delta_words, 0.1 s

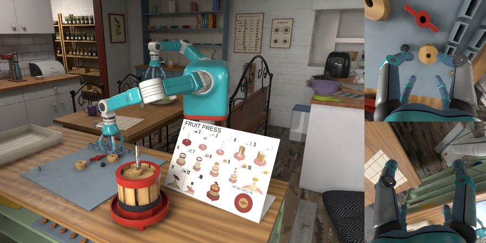R -191 313 1953, 0 100 0, -15 0 -99, 126, tips 0 -73 123, 72 0 123, 0 72 123, -72 0 123. L -350 546 1245, 0 100 -1, -44 1 90, 62, tips 0 38 123, 37 0 123, 0 -37 123, -38 0 123. Base. Camera 632, 0 31 95, 100 0 0

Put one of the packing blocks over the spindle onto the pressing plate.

R right 0 L left 4 down 21 away 9 tipaway 1 cw 1 open 1t500500500i500500500m500500500r499500499 B500500500
